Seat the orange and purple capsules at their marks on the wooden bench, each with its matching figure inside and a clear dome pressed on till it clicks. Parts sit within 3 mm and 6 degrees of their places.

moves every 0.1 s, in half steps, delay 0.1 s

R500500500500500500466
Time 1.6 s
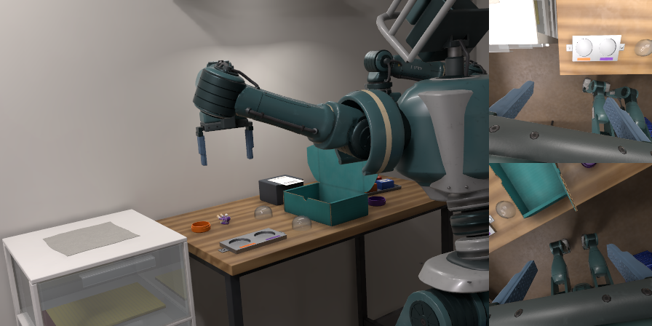C510 R591560614500600500595500532110e661523635 L484559577500600500595500532110e486510502

R509508503e514496500
R521520507e532492499
R543540515e553504499
R563558524500504500500
R578570532500506500500
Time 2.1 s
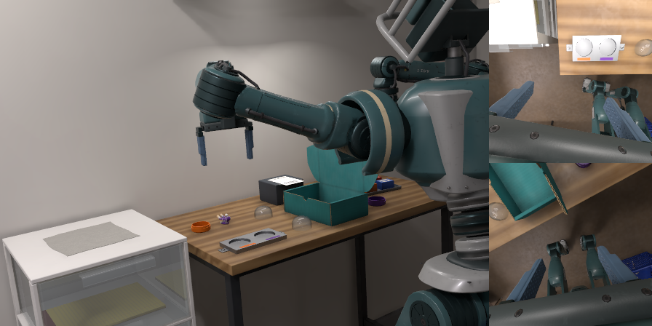C510 R601570618500600500595500531076e672525635 L484559577500600500595500532110e486510502

R583576539500506500500
R583578547500506500500
R578574556500506500500
R565570572502506500500
R549566587502506498500
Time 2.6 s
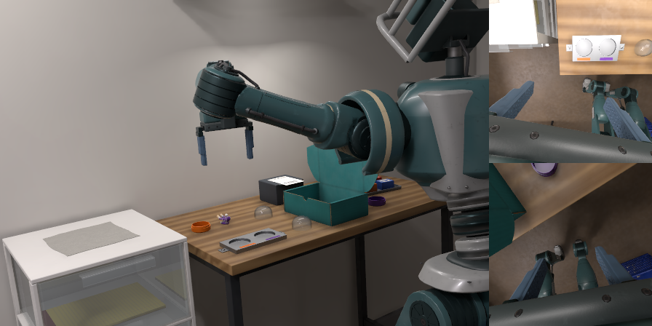C510 R621589633499600500597501526076e695538631 L485559577500600500595500532110e486510502

R518562598500508498500e510520496
R485552604500508500500
R454540605502506500500
R433528598502506500500
R419516588502506500500
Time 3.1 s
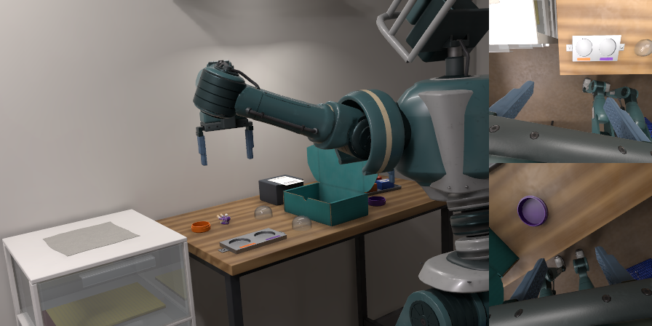C510 R612601660500600500598500519076e686543634 L485559577500600500595500532110e486510502

R414512579502506500500
R432518556
R460528529
R483526509
R494514501500500502500
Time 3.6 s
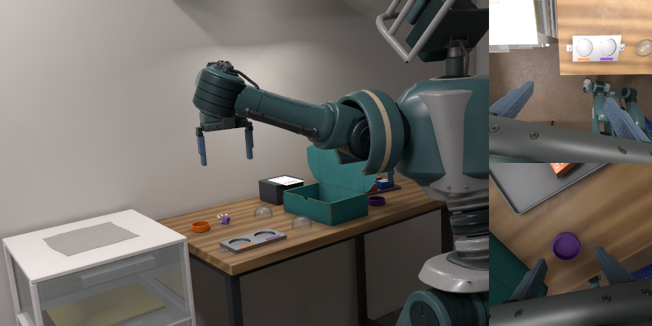C510 R601606669501600500598499517076e668546637 L485559577500600500595500532110e486510502

hold
R498498498
hold
hold
hold
R498498500
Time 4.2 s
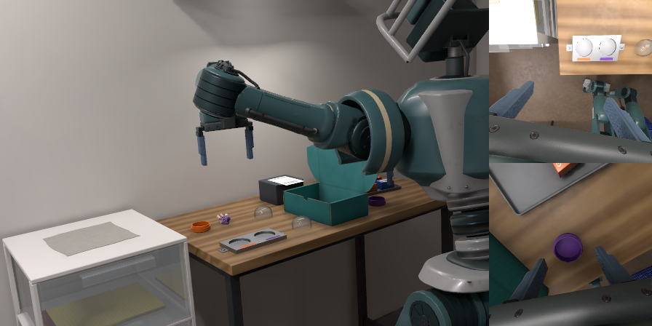C510 R601606669500600500598500517076e669546637 L484559577500600500595500532110e486510502

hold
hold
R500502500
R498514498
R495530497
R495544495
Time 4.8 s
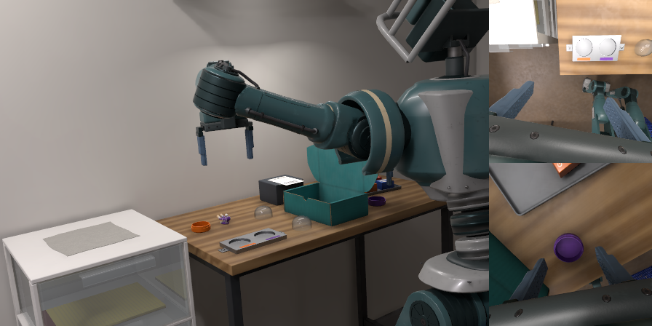C510 R600608669500600500598500517076e668547637 L484559577500600500595500532110e486510502

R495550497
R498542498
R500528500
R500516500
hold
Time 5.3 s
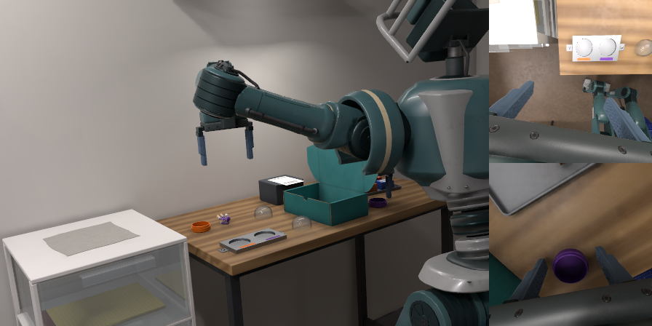C510 R599618668500600500598500517076e667552636 L484559577500600500595500532110e486510502

hold
hold
R500482500500496500500
R500464500502488500500
R502458498502470500500
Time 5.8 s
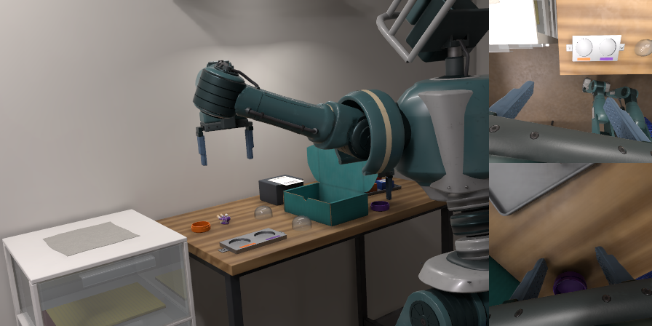C510 R599615668500600501598500521076e667550636 L484559577500600500595500532110e486510502

R503466491500450500500
R503476483504438501500
R504486473509436505500
R503494467511438508500
R500498465512438512500
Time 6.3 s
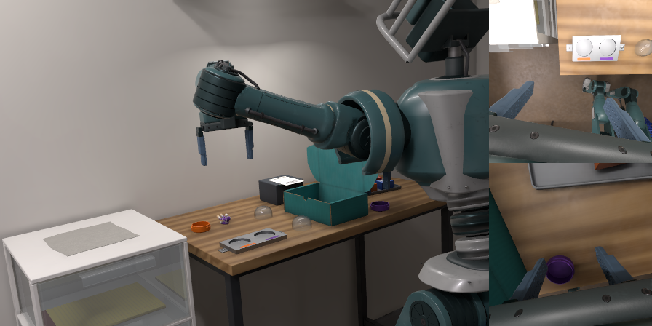C510 R600609664496600505578500563076e674547636 L484559577500600500595500532110e486510502

R496500466510438513500
R493504467508442513500
R489522467506460511500
R489540471503480508500
R493542483502492502500
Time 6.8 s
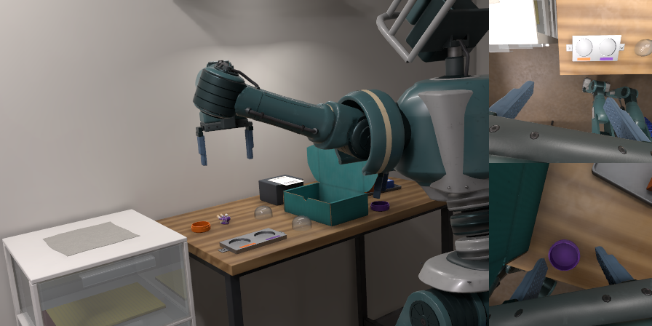C510 R598613655482598508541500591076e681550634 L485559577500600500595500532110e486510502

R499534494
R500520500500500500500
R500508500
R500500500
hold
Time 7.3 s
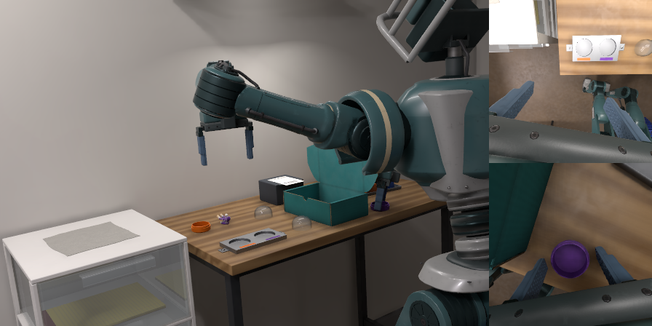C510 R598618654482598508540499592076e681552634 L484559577500600500595500532110e486510502

hold
hold
hold
R502500502
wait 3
R500500500500500500479
hold
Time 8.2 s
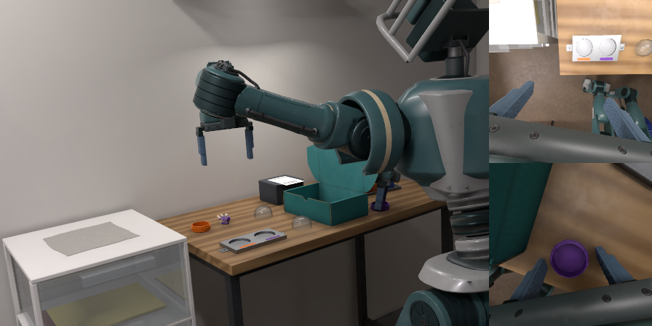C510 R598618654482598508540499592071e681552634 L484559577500600500595500532110e486510502

hold
hold
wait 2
R500490500500500500497
R500474500
R503452495498502500500
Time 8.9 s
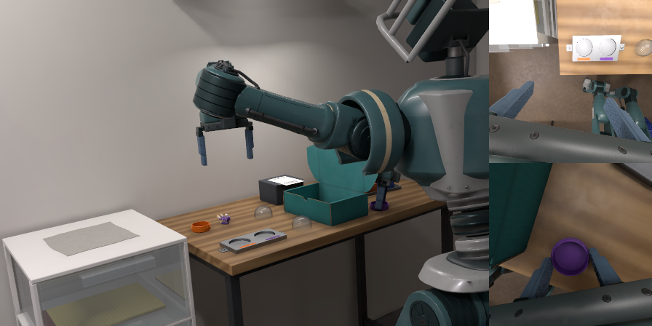C510 R598616654482598508540499592058e682551634 L484559577500600500595500532110e486510502

R512432488498506500500
R519424481500514500500e526460498
R521432478500524500500e526464496
R523442478500532500500e522468496
R523448478500534500500
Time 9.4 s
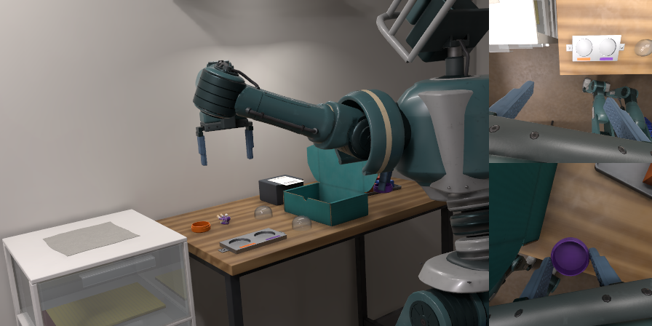C510 R602600650483598510551500586058e687542634 L484559577500600500595500532110e487510502

R522448476498536500500
R523442478498536500500
R525448478500534500500
R523448478500534500500
R523446478500536500500
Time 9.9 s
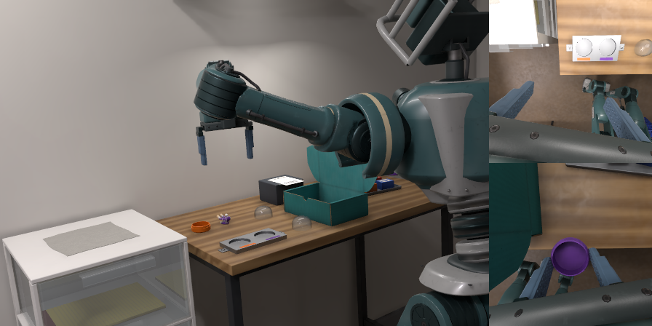C510 R609584644487598516578500563058e692536632 L484559577500600500595500532110e487511503

R523446478500536500500
R525446478498536500500
R525446478498534500500
R521450480500528498500
R517458481500520498500
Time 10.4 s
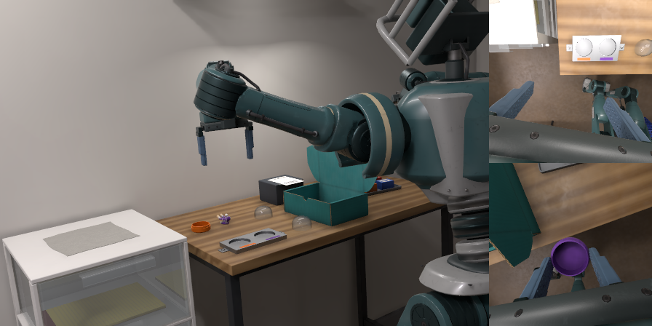C510 R615571639492598518593501538058e694529630 L484559577500600500595500532110e487511503

R512470486500510500500
R507486495
hold
hold
hold
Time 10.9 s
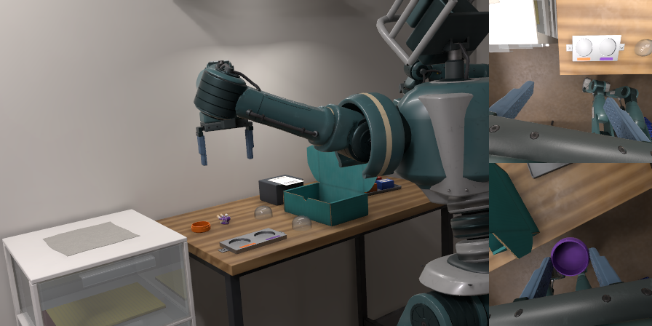C510 R617566636493598519595500532058e695527629 L484559577500600500595500532110e487511503

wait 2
Re503476493
Re506452485
Re507444481
Re505446479
R498498500e503446479
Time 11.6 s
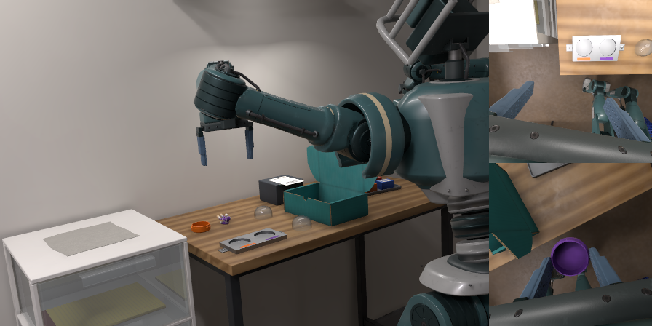C510 R618566636494598519595500532058e696517626 L484559577500600500595500532110e487511503

Re498444478
Re496442474
Re495444472
Re493444471
Re492454475
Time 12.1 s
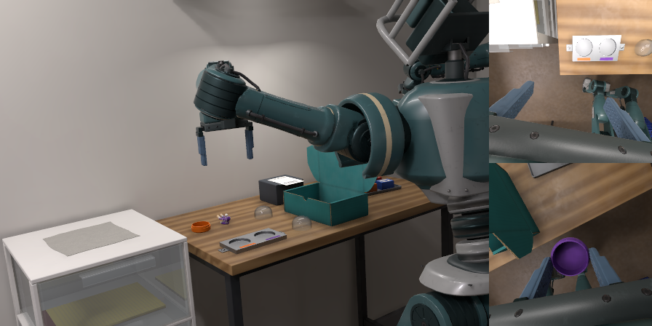C510 R617566636494598519595500532058e695502619 L484559577500600500595500532110e487511503

hold
hold
hold
R500498500 L500498500
R500490500e500490500 L500492500e500492500
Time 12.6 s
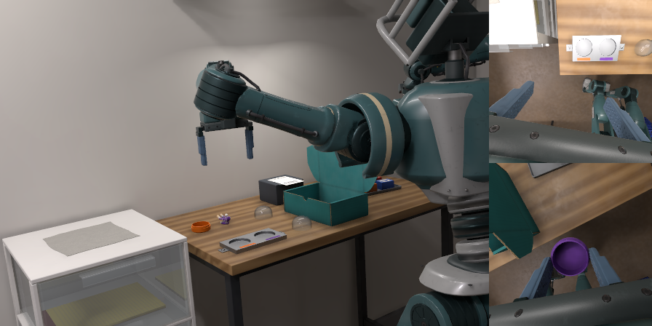C510 R617566636494598519595500532058e695499617 L484559577500600500595500532110e487511503

R500478500e500476500 L500478500e500478500
R500464500e500462500 L500464500e500464500
R500452500e502456498 L500452500e502454500
R500448500e502456498 L500448500e502452500
R500450500e502458498 L500450500e502454500
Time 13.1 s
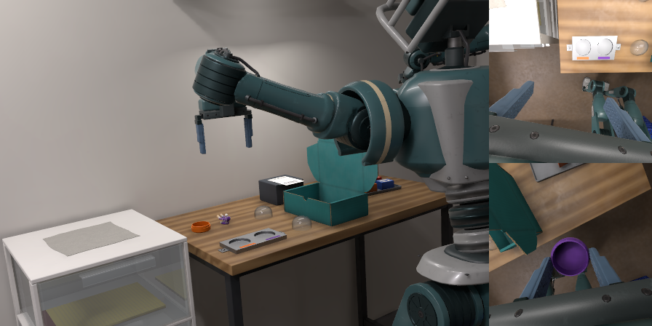C510 R617555636494598519595500532058e695490617 L484547577500600500595500532110e487502503

R500458500e502460500 L500458500e500460500
R500462500e500460500 L500464500e500462500
R500464500e500460500 L500464500e500462500
R500462500e500462500 L500462500e500460500
R500462500e500462502 L500460500e500460500
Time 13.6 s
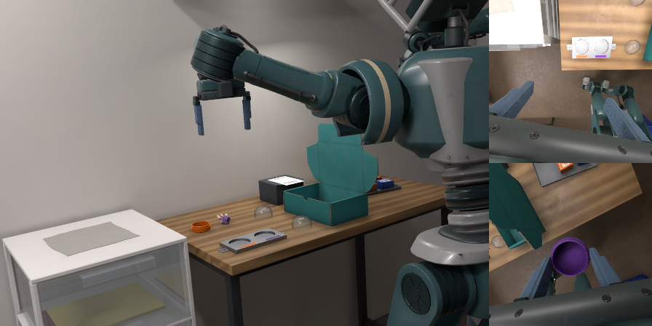C510 R617545636494598519595500532058e695479617 L484538577500600500595500532110e487491503

R500460500e500460502 L500458500e500458500
R500460500e500458500 L500458500e500458500
R500466500e500460500 L500466500e498464500
R500478500e498468502 L500478500e496472499
hold
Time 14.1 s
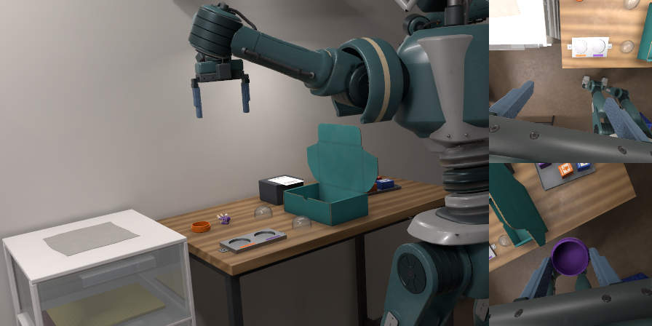C510 R617536636494598519595500532058e695469617 L484529577500600500595500532110e487481503

L500500500
hold
R500496500
hold
B500500501
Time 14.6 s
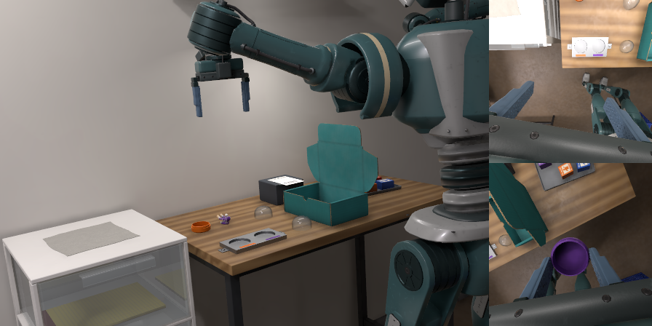C510 R617536636494598519595500532058e695469617 L484529577500600500595500532110e487481502

B502500507
B504500516
B507499526
B509499536
B511499545
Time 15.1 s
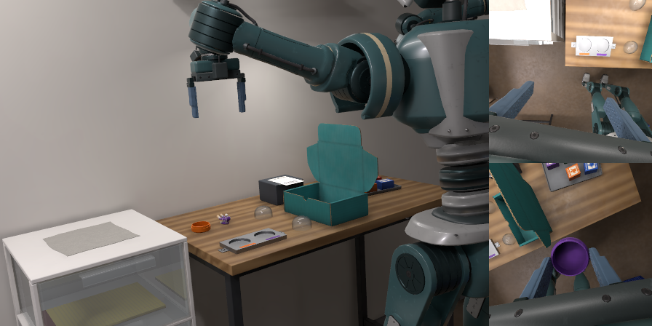C510 R607536639492598518592500540058e688469625 L480528569500600500591500540110e488481496

B513499553
B515499559
B517499567
B518499572
B519499577
